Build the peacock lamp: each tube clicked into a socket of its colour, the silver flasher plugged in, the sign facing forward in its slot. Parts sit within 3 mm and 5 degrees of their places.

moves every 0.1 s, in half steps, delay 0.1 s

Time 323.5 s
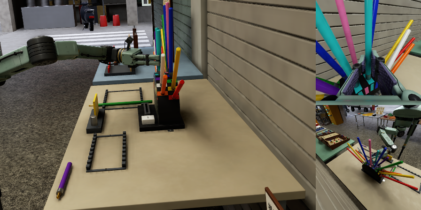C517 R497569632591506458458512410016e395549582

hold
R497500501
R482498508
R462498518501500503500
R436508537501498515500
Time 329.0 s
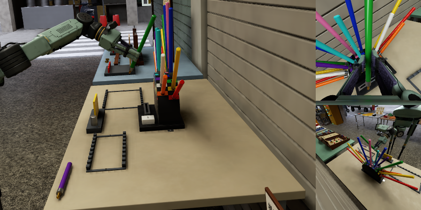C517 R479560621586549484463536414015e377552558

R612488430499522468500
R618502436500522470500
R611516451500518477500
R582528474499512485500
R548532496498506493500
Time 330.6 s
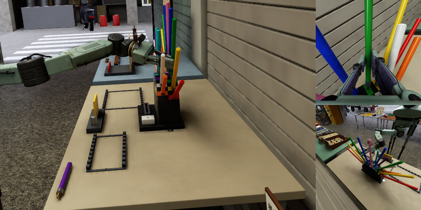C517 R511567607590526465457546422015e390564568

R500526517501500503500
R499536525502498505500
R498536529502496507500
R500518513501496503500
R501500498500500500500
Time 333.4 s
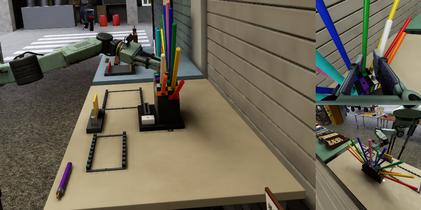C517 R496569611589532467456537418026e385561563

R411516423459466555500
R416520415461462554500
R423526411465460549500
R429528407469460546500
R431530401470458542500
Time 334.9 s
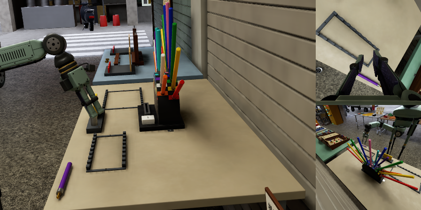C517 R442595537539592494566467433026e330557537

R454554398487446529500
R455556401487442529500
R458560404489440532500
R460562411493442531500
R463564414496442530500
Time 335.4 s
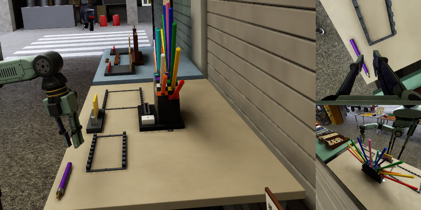C517 R430610511515599499596485477026e334563536

R472560430498454523500
R481554451498468516500
R490542473497482508500
R497528490
hold
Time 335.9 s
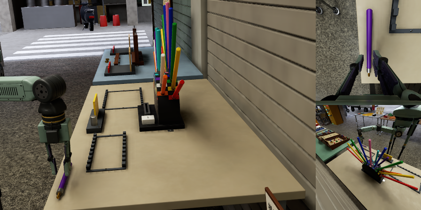C517 R424624497500600501600500508026e344568538

hold
R502500501
hold
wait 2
R502510501499500502500
R504522501
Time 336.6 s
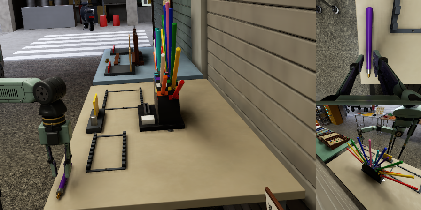C517 R424624497500600500600500508026e343569537

R504534501
R502534501
R500524500
R500512500500500500474
R500506500
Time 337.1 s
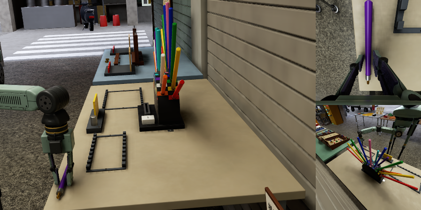C517 R425632498499600500600501508026e344572537

R500502500
hold
hold
hold
hold
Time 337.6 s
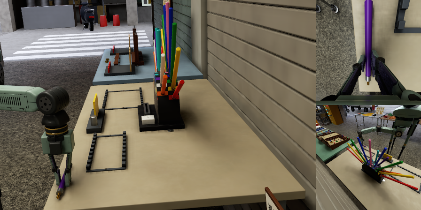C517 R425632498499600500600501508015e344572537

hold
R500496500
R500484500
R503466503501502498500
R513446524499516496500
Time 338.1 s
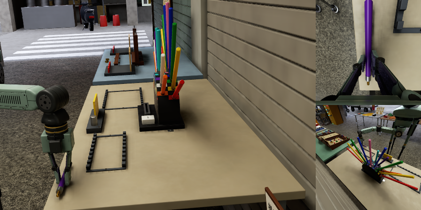C517 R425630498500600500600500508015e344572537

R524432547499530491500
R536426566499544485500
R541426576500554477500
R543430581500558470500e462480495
R546432585501558467500
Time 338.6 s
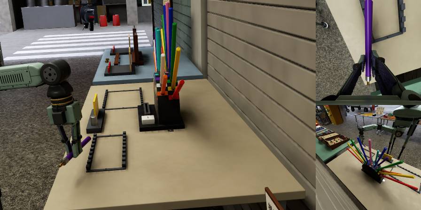C517 R433612512513599496596487474015e339564537

R549434588506554466500
R550432592508554465500
R550434592510550465500
R552436593510548465500
R555438596513548464500
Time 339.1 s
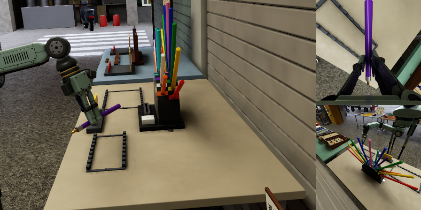C517 R446595535539592489565464433015e334558537

R557438597515546465500
R557440595517542464500
R557444595517540464500
R559448596518540462500
R560448594520540462500
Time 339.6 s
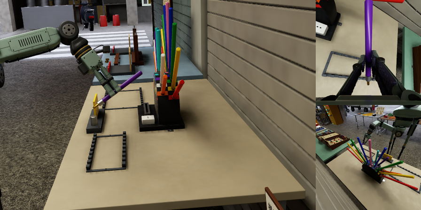C517 R461579561560578480521461410015e340551540

R562450594522538461500e563488525
R565452598524536457500
R564460595524534456500
R567460596528536453500
R569466593531534449500
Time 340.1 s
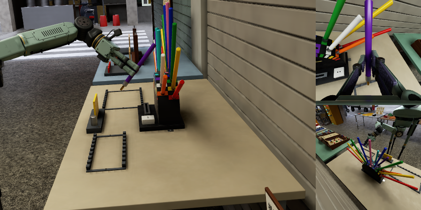C517 R477567585577557471478481404015e357547548

R571470593535530444500
R573478594538528441500
R570488589537524443500
R556502575529516455500
R537514551517508470500
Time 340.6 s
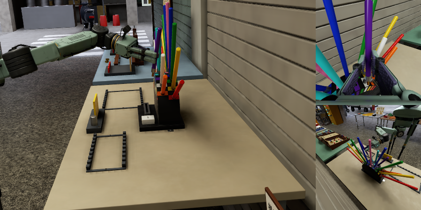C517 R496561609589527463456527414015e381554562

R516518527507504486500
R505518515
R501514504
hold
hold
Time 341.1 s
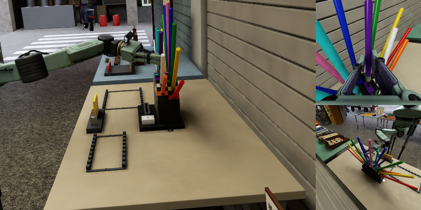C517 R499565615590520462457535417015e389560567

hold
hold
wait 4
R499504502e499492502
R501510504e497486501
R500514506e499482504
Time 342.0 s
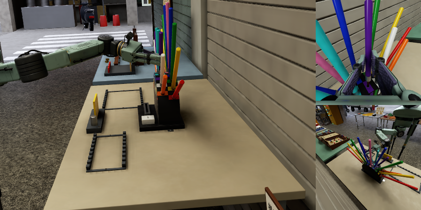C517 R499566615590520462457535417015e388560567

R499516508e499484504
R499520510e502496505
R498528512502500501500e505508504
R500538517502498505500
R499538521504496508500
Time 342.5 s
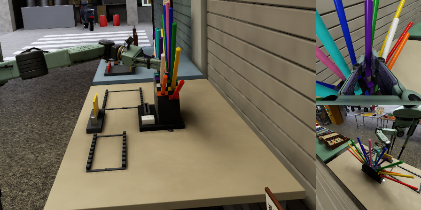C517 R499571618590521462457535417015e389558569

R499514508501498504500
R501498498499500502500
R500492494500500500500
hold
hold
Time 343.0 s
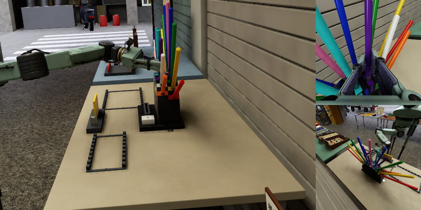C517 R499572618590521462457535417015e389559569

R500496500
R500500500500500500511
R500500500
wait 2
R497502501
R485498507
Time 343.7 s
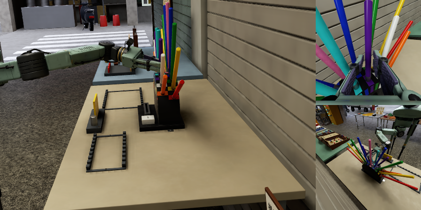C517 R499572618590520462457535417026e389559569

R466494513
R441498515500498506500e482480485
R421506514499494515514
R404524502496488530500
R393542489494482547500
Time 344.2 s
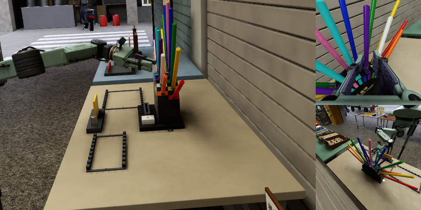C517 R488572621590524464457533416026e386556566

R391552478494476553500
R390556475494472553500
R389562473494468553500
R394562475493464549500e413506446
R394568475492462546500e411516447
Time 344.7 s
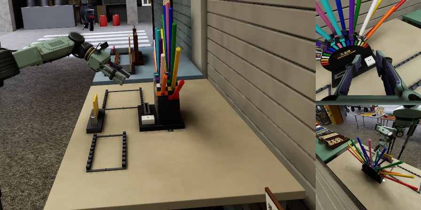C517 R459585616578559480467511406040e367555550

R398572476493460542500
R404578478496458541500
R414582480498460535500
R435578485499470525500
R458566492501482515500
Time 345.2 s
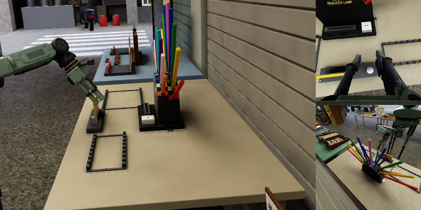C517 R434604610556583500501499400040e345563539

R479548494501492509500
R492532497
R498516499
hold
R500500500
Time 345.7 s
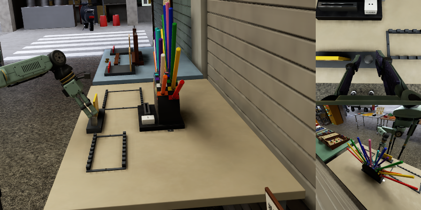C517 R428615609550587505509500400040e340569537

hold
R502502501
R503516499
R503532499
R503540499
R502538501
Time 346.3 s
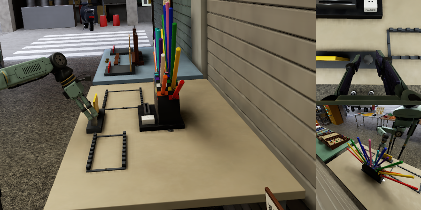C517 R428618609550587505509500400040e341571537

R500526500498500499500
R500514500498500499460
hold
hold
hold
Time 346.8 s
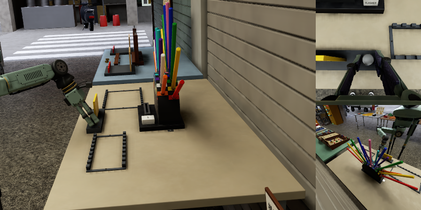C517 R429624609550587504509500400033e341574536

hold
hold
hold
hold
R500496500
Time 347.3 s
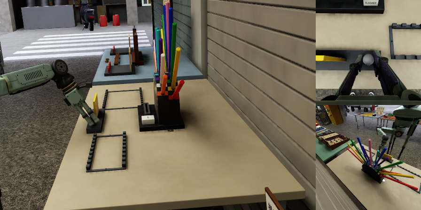C517 R429624609550587504509500400027e341574536

R500482500
R504466501
R529456502
R563454503
R600460506502502501500
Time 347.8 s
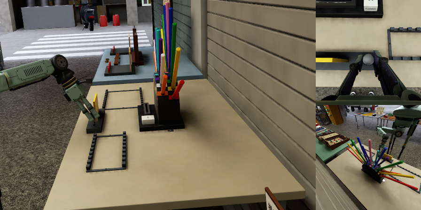C517 R431618609550587504509499400026e343571537

R621470505
R634478505
R638484505
R640490506
R631498507
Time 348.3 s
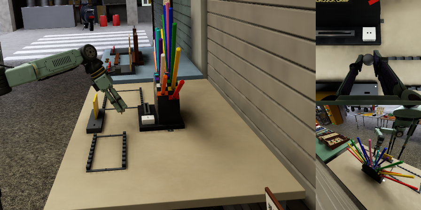C517 R462611611549587505508501400026e366567547

R602506507
R566514505
R533520501499498497500
R511522500
R501516498
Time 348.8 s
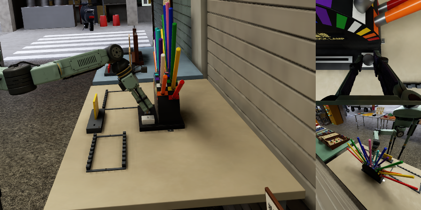C517 R485612612549587504508500400026e381568558

hold
hold
hold
R499506502
R499512502
R499514502
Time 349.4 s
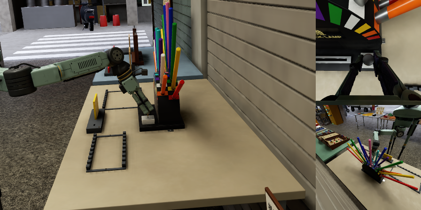C517 R485615612549587505509500400026e381570557

R500510500
R501512498
R501516498
R500516500
hold
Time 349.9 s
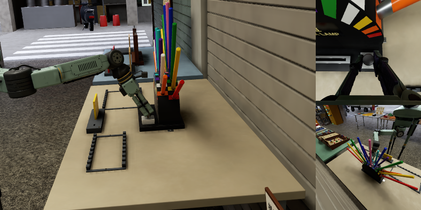C517 R485617612550587505509500400026e381571557

hold
R500522500501502504500
R500530500500502506500
R500536500500500506500
R500542500500500506500
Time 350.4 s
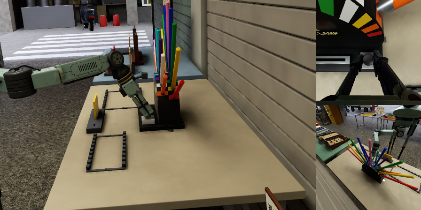C517 R485618612550587504508500400026e381571557

R500542500
hold
hold
R500514500501500504500
R498498499500500500500
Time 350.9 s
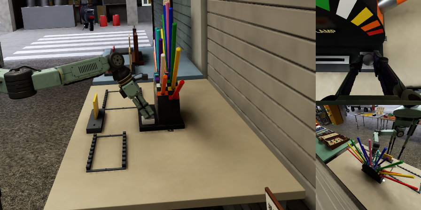C517 R485619612550587504508500400027e381572557

R498494499
hold
hold
R500496500
R498500499500500500511
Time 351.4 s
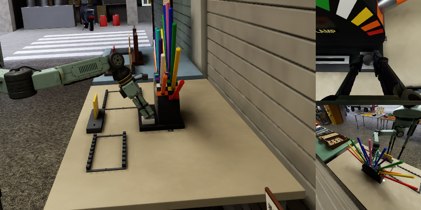C517 R485619612550587504509500400027e381572557

hold
hold
hold
R500498500
R496482501
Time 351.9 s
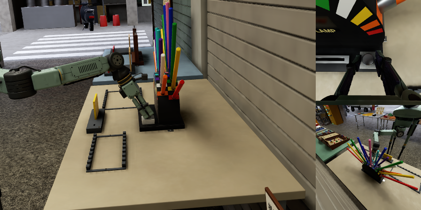C517 R485619612550587504509500400038e381572557

R489462502499498502500
R472440507492486506500
R455428514483470513482
R437434528475452523500
R423448543468438531500
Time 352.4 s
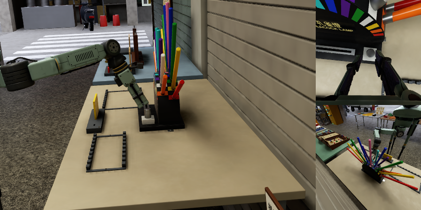C517 R477606614544590504523493403035e379564557

R414464556466432535500
R404472566466430535500
R400480571466430530500
R399488574465430528500
R400494577460432528500
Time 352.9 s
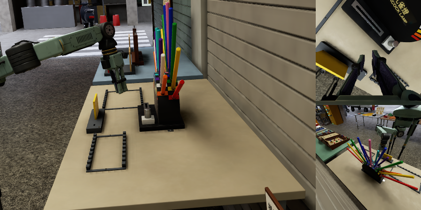C517 R454598630518598493577482439020e383551565

R404500572458434528500
R407504571458432529500
R413508565461434533500
R433512550469450527500
R451518536480466520500
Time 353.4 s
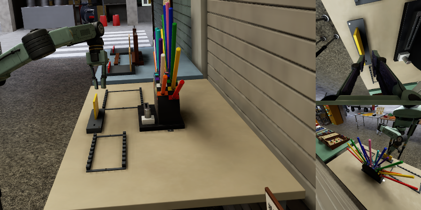C517 R430598647505594465600493498020e393543583

R475520517490484511500
R492522506
R500514500
hold
hold
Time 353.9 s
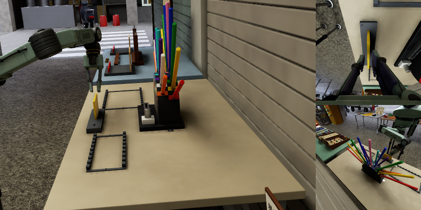C517 R426602651503591459600500508020e397543589

R500520500e506518496
R500540500502500501500
R500548500
R502540501
R499526502
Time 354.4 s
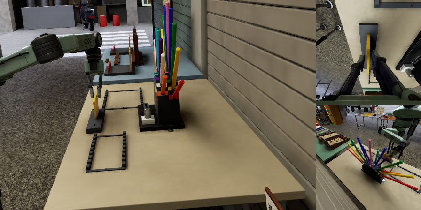C517 R426610651503592460600500508020e398548589

R499512502500500500480
R500504500
hold
hold
hold
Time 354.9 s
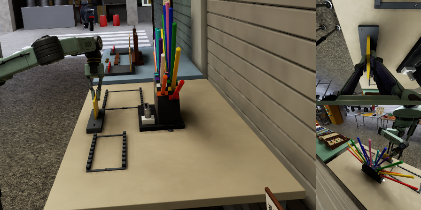C517 R426612651503592460600500508008e399549589

hold
hold
hold
R500498500
R500484500
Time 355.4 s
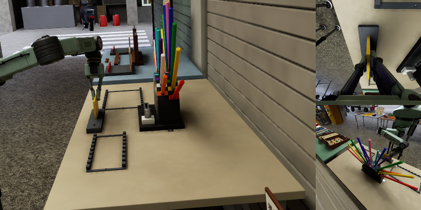C517 R426612651503592460600500508007e399549589

R502466501
R516456502504500501500
R535454502508500503500
R570458506515500505500
R598466510520500509500
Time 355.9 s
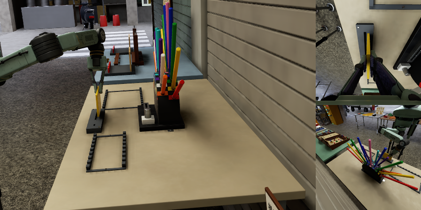C517 R431603651501593464600502508007e398547589

R614476513520498509500
R619480513517498506500
R619484513504498499500
R617488510492500493500
R619496511479500488500
